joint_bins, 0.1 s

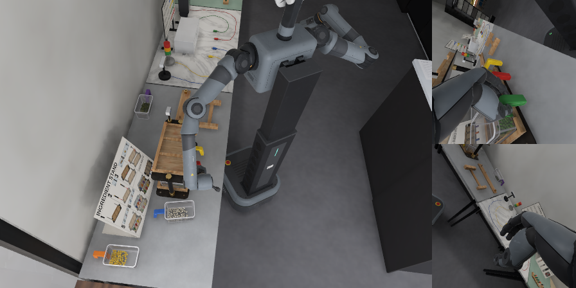R joints -51 56 51 140 105 -71 -68, 329 -398 380, 29 -11 -95, 33 94 0, 44, tips 16 16 124, 26 77 125, 6 77 124, -13 41 66. L joints -25 70 -113 52 -93 -88 156, -159 529 77, 20 33 -93, -84 54 1, 17, tips 17 -28 123, 25 -62 124, 6 -61 124, -14 -61 121. Torso joints 858. Base. Camera -784 790 1462, 47 -28 -84, -44 -90 5

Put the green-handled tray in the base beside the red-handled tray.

128 128 128 128 128 128 128 117 128 128 128 128 128 128 128 128 128 128 128 128 128 128 128 128 128 128 128 12 127 138 130 128 122 130 128 125 129 128 126 128 128 128 128 128
